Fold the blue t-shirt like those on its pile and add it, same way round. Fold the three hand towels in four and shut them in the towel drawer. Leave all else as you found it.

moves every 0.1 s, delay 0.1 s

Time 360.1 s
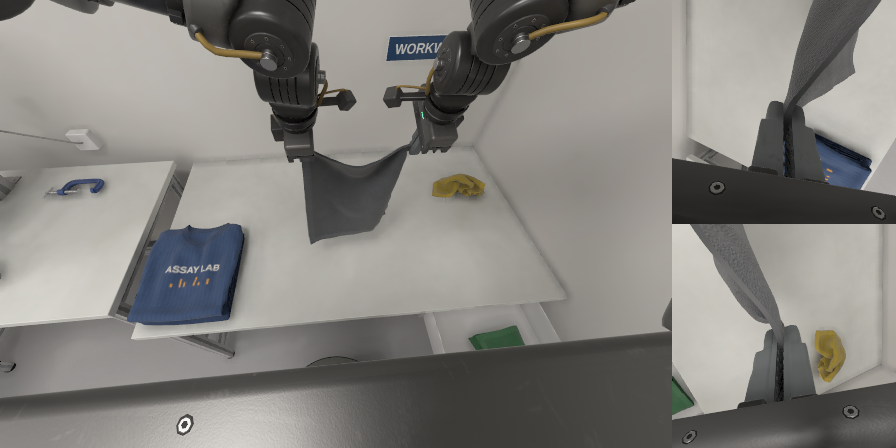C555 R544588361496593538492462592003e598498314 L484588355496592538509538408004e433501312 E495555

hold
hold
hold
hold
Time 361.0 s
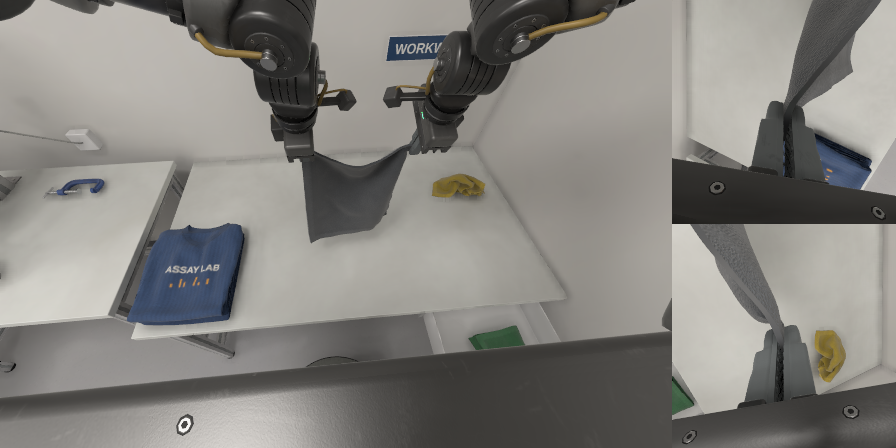C555 R544588361496593538492462592003e598498314 L484588355496592538509538408004e433501312 E495555

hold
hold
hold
R501500500500501497500 L499500500
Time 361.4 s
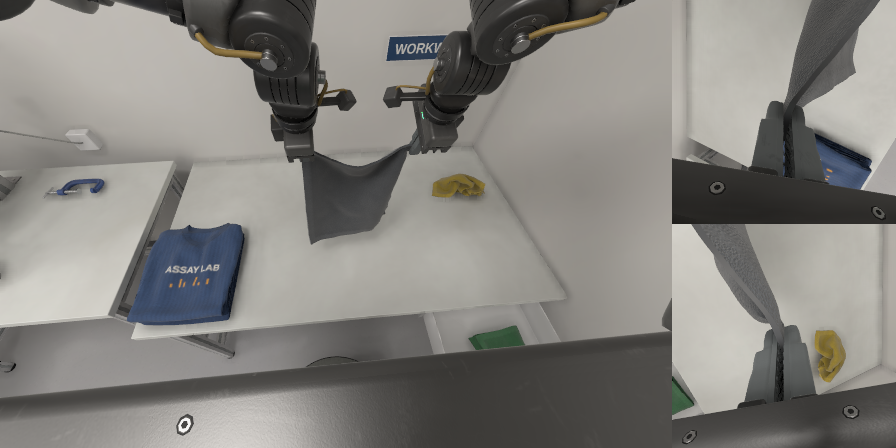C555 R544588361496593538492462592003e598498314 L484588355496592538509538408004e433501312 E495555

R502500500501502495500 L498500500
R502500500501503493500 L497500500
R502499500501503492500 L496500499
R502499500501503492500 L496499499
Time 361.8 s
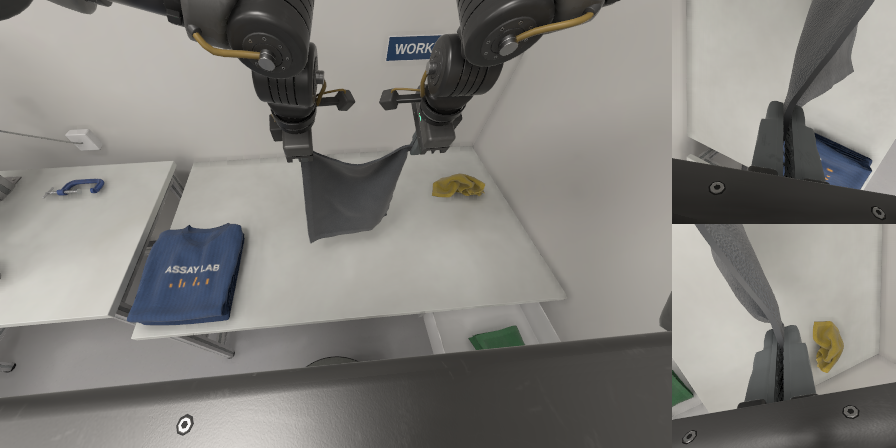C555 R545588361504592538492462592003e592496315 L484588355496592538509538408004e432501312 E495555

R503499500501503492500 L497499499
R503500499501503492500 L498499500
R503500499501503492500 L498500500
R503500500501503492500 L497500500
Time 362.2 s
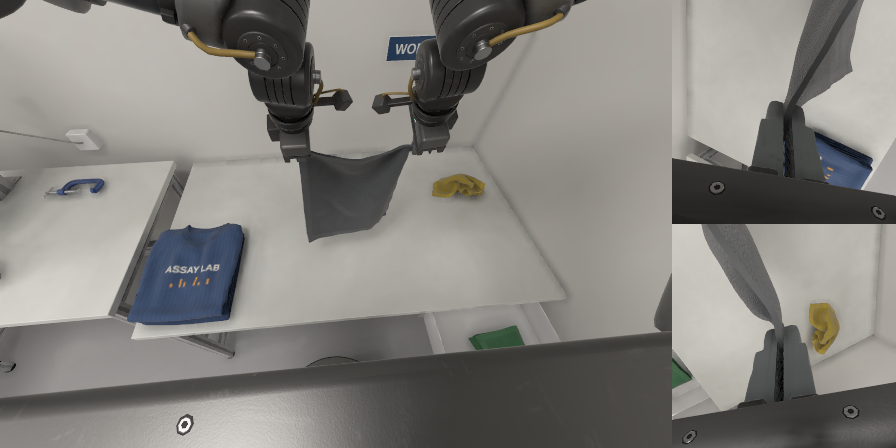C555 R546588361514591539492462592003e587495316 L483588355496592538509538408004e431501312 E495555

R502499500500503493500 L497500499
R501499500500502495500
hold
hold
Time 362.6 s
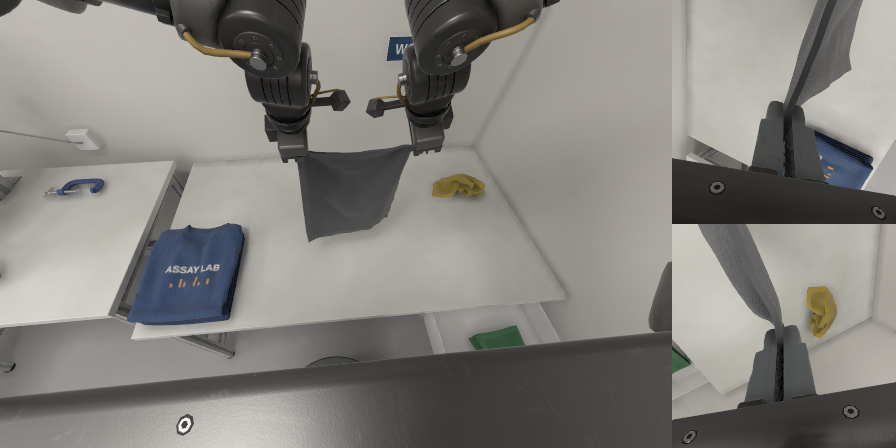C555 R547588361522590539492462592003e580494317 L482588355497592538509538408004e431501312 E495555

hold
hold
hold
L498500500
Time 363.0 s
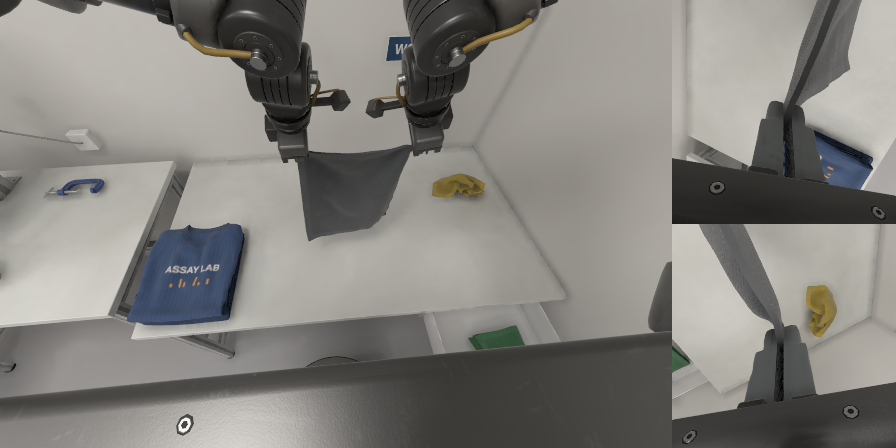C555 R547588361522589539492462592003e579494317 L482588355496592538509538408004e430501312 E495555

hold
hold
hold
hold
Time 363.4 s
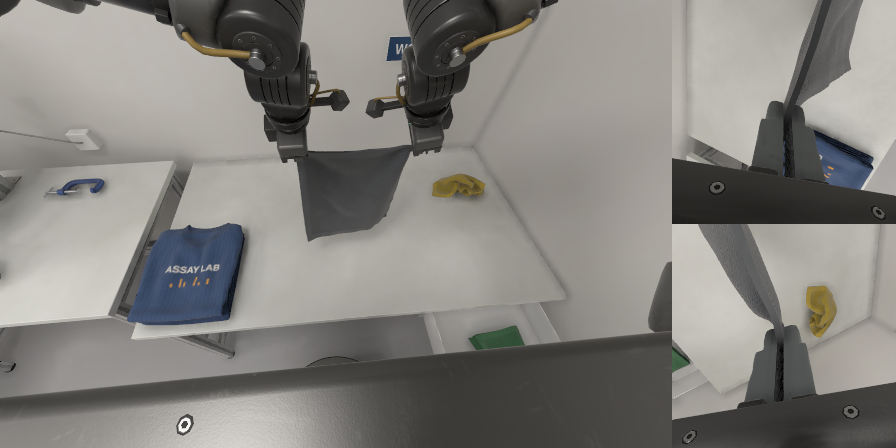C555 R547588361522589539492462592003e579494317 L482588355497592538509538408004e430501312 E495555

R500502500 L500501500
R500506500e500506500 L500506500e501505499
R500514500e500513499 L500513500e501513499
R500521500e500521499 L500522500e501521500
R500528500e500526502 L500528500e501527502
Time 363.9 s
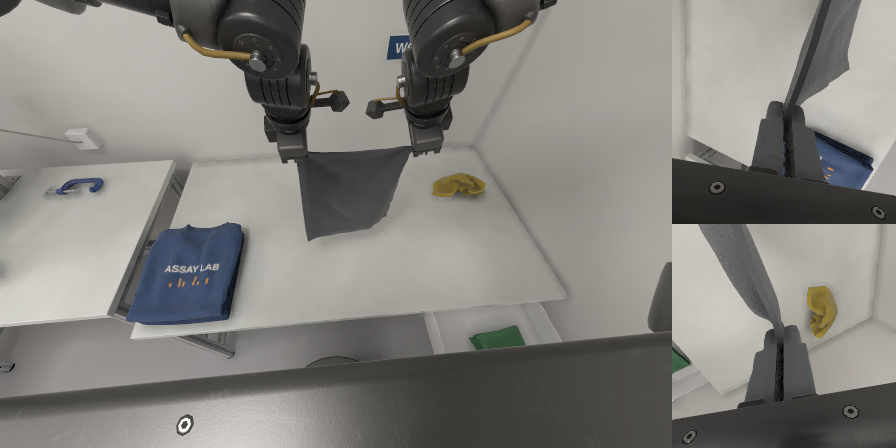C555 R547588361522589539492462592003e579495317 L482588355496592538509538408004e431502312 E495555

R500528500e500527502 L500529500e501527502
R500528500e500526502 L500527500e501526501
R500525500e500524500 L500524500e500524500
R500523499e500523500 L500522500e500524500
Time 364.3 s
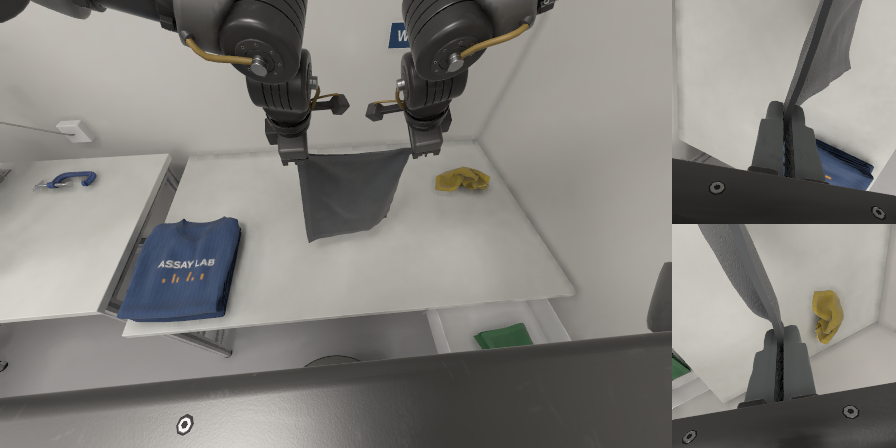C555 R547590361522590539492462592003e579494317 L482590355496593538509538408004e431502312 E495555

R499523499e501523500 L500523500e500524500
R499523499e501524500 L500523500e500524500
R500524500e501524500 L500524500e500524500
R500523500e501523499 L500523500e500523499
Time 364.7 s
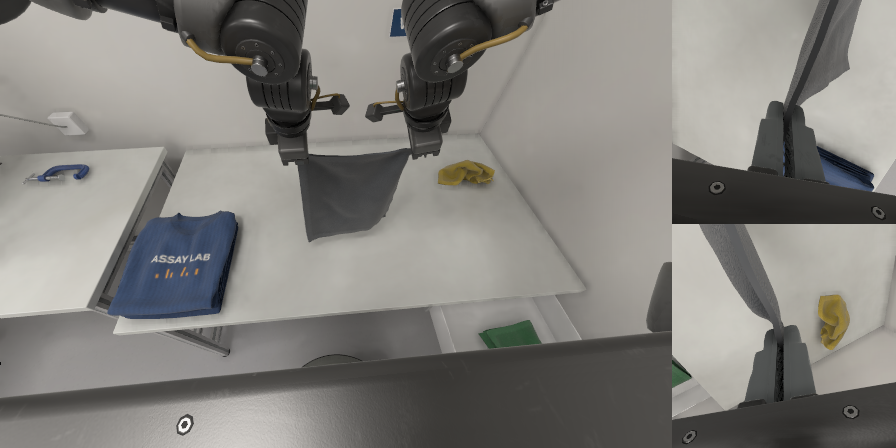C555 R547590361522589539492462592003e579495318 L482590355496592538509538408004e431502312 E495555

R500520500e501521498 L500520500e500521498
R500514500e501517496 L500514499e500517497
R500506500
hold
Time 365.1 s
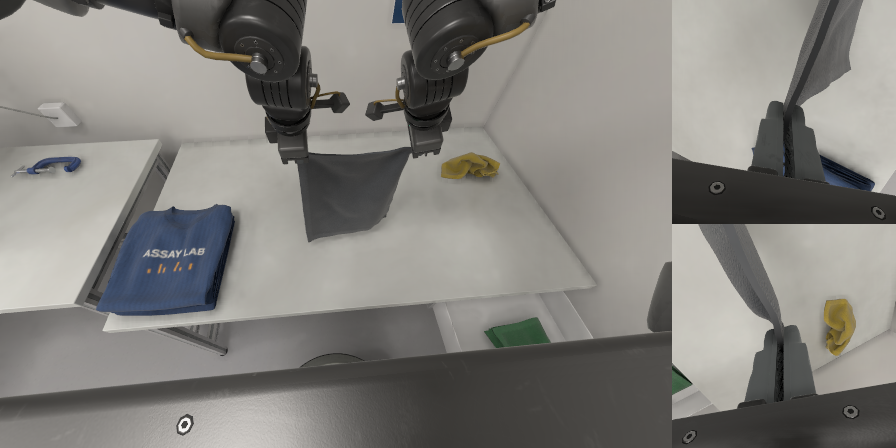C555 R547589361522590539492462592003e579494317 L482589355496592538509538408004e431501312 E495555

hold
hold
hold
hold
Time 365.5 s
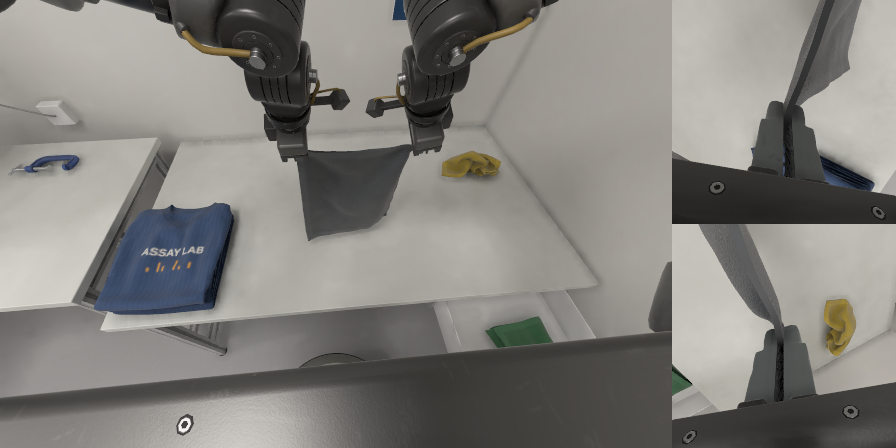C555 R547588361522589539492462592003e579493317 L482588355496592538509538408004e430501311 E495555

hold
hold
R493500513501499501500 L493500513
R487500526 L486501527501500500500
R483501534502499502500 L481502535502500500500
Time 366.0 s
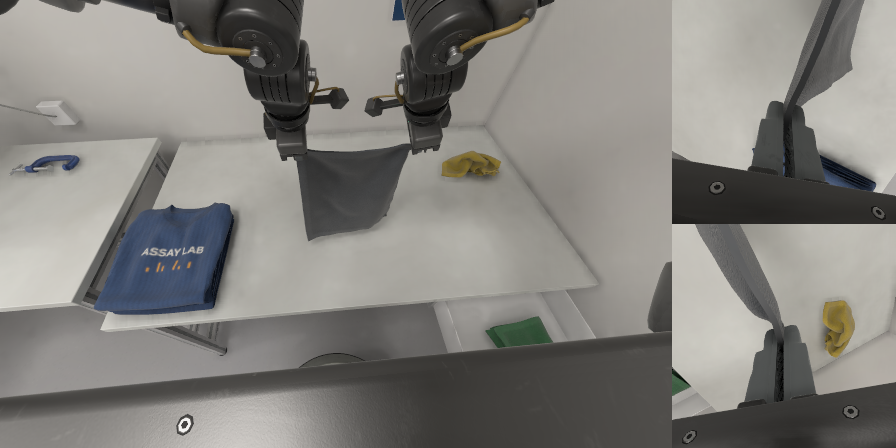C555 R544588365521589539492462592003e577495318 L480588359496592538508538408004e429502313 E495555

R483501533 L481503533
R485500527503499501500 L484502527502500501500
R488499521503499501500 L488502521502500501500
R490500515503499502500 L491503515503500500500
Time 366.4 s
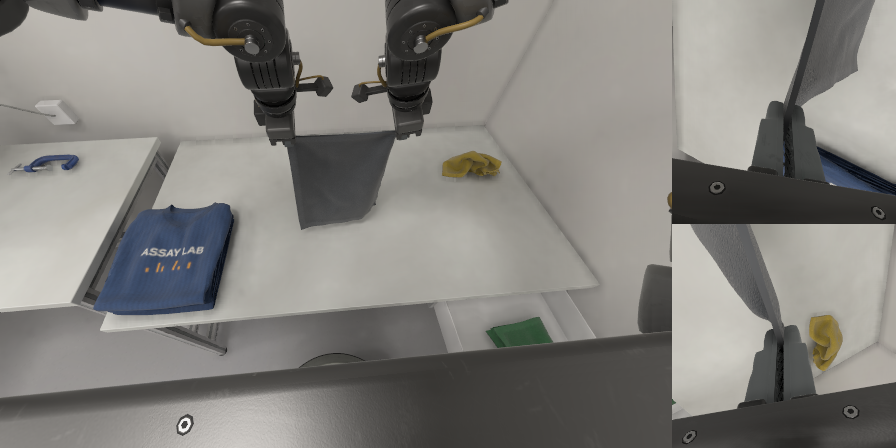C555 R539588376520589541491459591003e573498321 L474589370496592540508540409004e427505313 E495555

R492500513502499502500 L492503512503500500500
R493501510502499502500 L493504510
R495501506502499501500 L495505506502500500500
R498503500501499501500 L498507500501500500500
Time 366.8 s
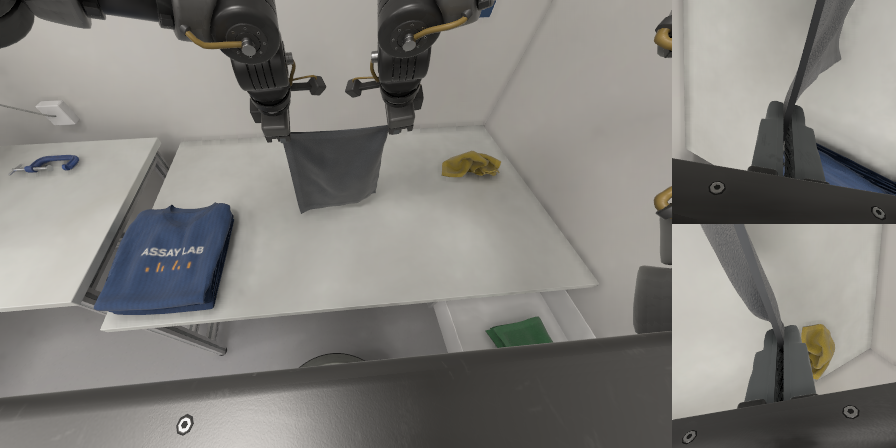C555 R536588380517588543492457590003e571499322 L471590374496591542508542410004e425507314 E495555

R501506494 L500509494500500500500
R502510488499500500500 L501511488499500500500e500502501
R502514484 L502514484498500500500e499502501
R501517481498500500500 L502516481e499502501
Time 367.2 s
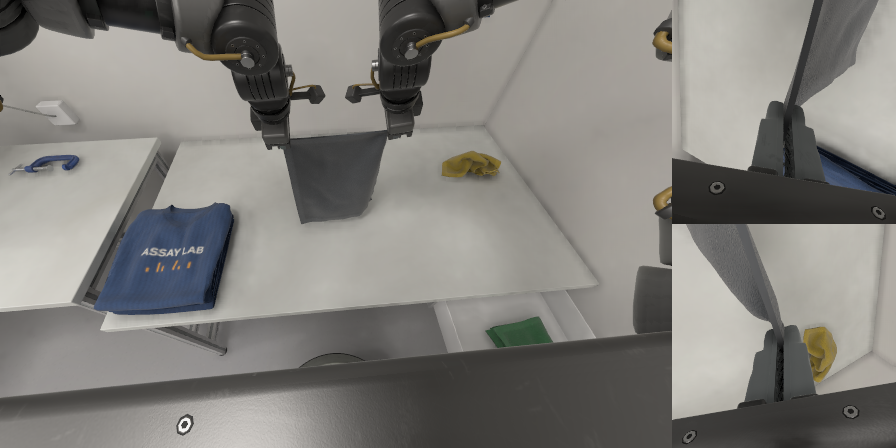C555 R536591377517589543491457590003e572500322 L471594371496591542508542410004e424508315 E495555

R502517480498500500500 L502516480498500500500
R502517479497500500500 L501516479498500500500
R503516478497500499500 L502515478497500500500
R502516476496500499500e499502501 L502516476496500499500
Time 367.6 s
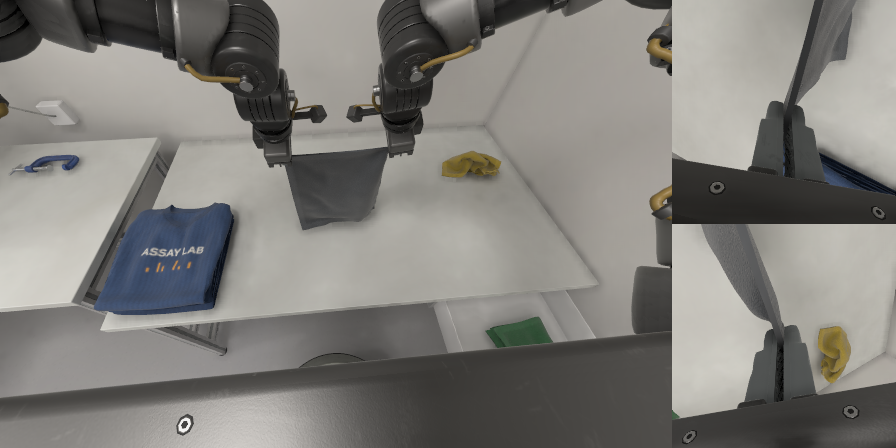C555 R537598369517590540491460591003e573503324 L472601363496592539508540409004e424510316 E495555

R502516474496500499500e499502501 L502516474496500499500
R502516472496500500500e500502501 L502516472496500499500
R502516472496500500500 L502516472496500500500
R503516471496500500500 L503516471496500500500
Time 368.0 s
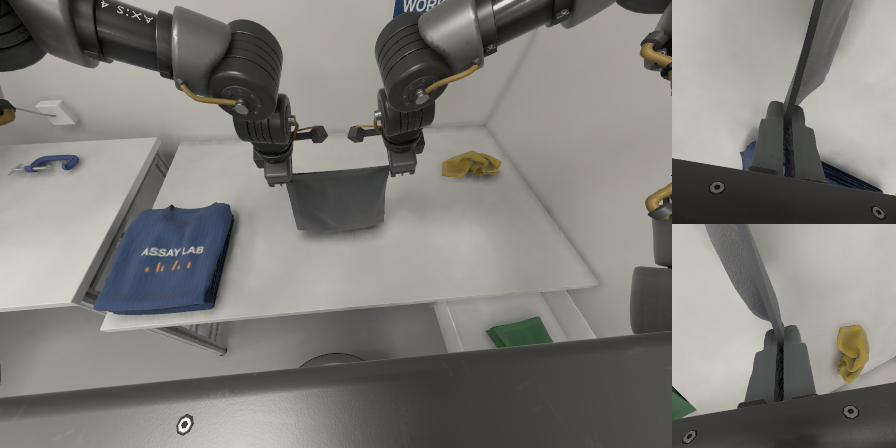C555 R538604359517592536491465593003e573504324 L473607353497594535508535407004e423512317 E495555

R503517470496500499500 L503517470496500500500
R503517470496500499500 L503517469496500500500
R503517470496500499500 L502517470496500500500
R503517470496500500500 L502517470496500500500e505507504
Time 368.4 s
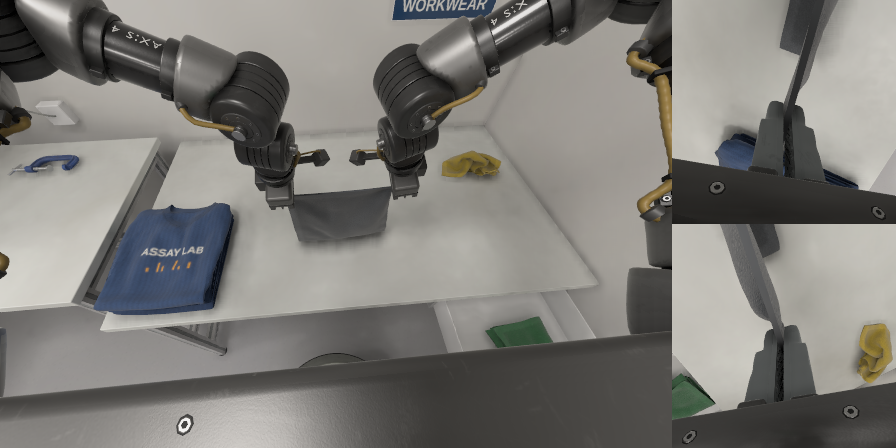C555 R539611348518593532491469595003e572506326 L474613342497595530509531405004e424516318 E495555

R503517470496499500500 L503517471496500500500e507507504
R503517471496499500500 L503517471496500500500e507507504
R503517472495500499500 L503517472496500500500e505510505
R503518472495500499500 L502518471495500499500e505513505
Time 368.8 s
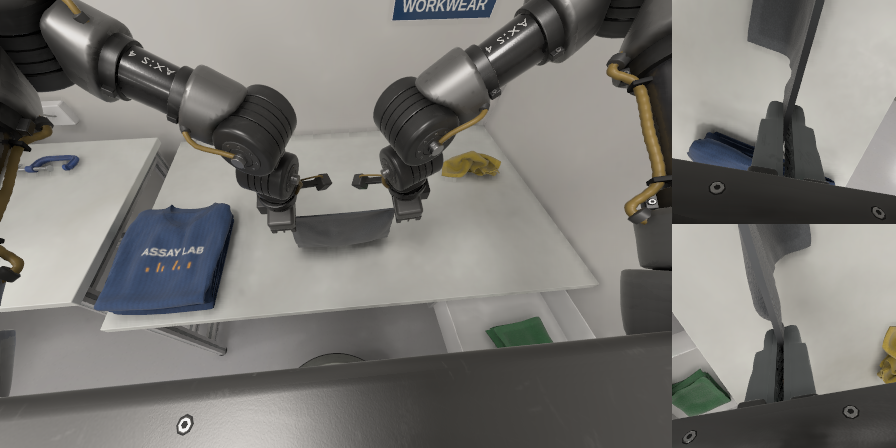C555 R540616338518594528491473596003e571509327 L475619332497596526509527404004e426518319 E495555

R503518472495500499500 L502518472495500499500e506513505
R503518472495500500500 L502518472495500500500e508512505
R503518472495500500500 L502518472495500500500e508514505
R503518472495500500500 L503518471495500500500e510514505
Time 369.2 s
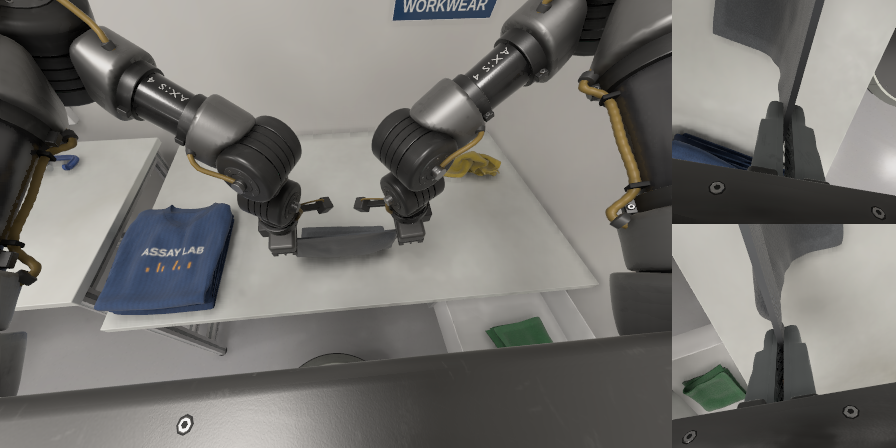C555 R541623328519596522491479597003e568513329 L476626322498598521509521403004e429523321 E495555

R503518471495500499500 L503518471495500499500
R502518471495500499500 L502518472495500499500
R502519471495500499500 L502519472495500499500
R502519472495500500500 L502519472495500500500
